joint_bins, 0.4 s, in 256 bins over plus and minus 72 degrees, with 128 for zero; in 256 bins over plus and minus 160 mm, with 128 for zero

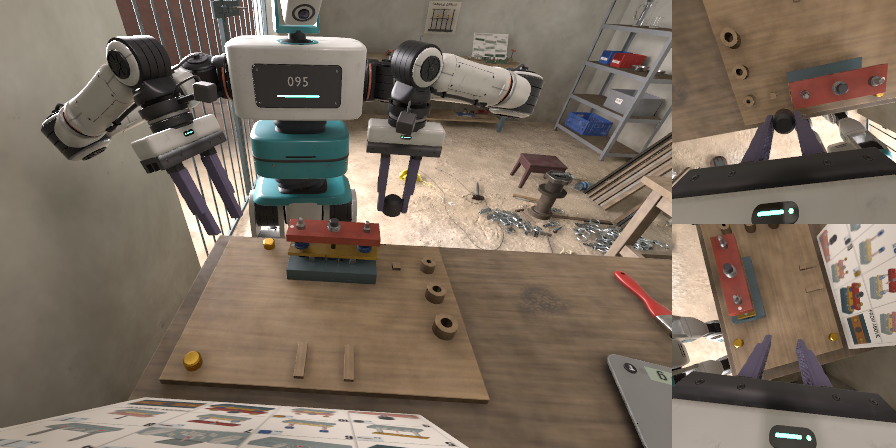R joints 73 41 -50 111 -95 100 3, 465 -131 1065, 19 31 -93, 87 -50 1, 47. L joints 95 47 -77 113 -80 103 58, 402 190 1048, 0 0 -100, -18 -98 0, 37. Torso joints 386. Base. Camera 920 21 1390, -80 8 -60, 8 100 3

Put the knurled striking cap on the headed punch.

128 128 128 128 128 128 128 93 140 101 119 112 134 123 140 54 128 128 128 128
